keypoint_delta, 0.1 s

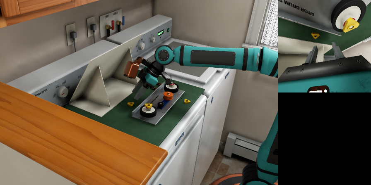R 7 652 1098, -55 83 -9, 16 -1 -99, 48. Camera 743, 2 51 86, 100 -3 0

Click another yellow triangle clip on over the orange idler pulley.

R480522528495499494502500495
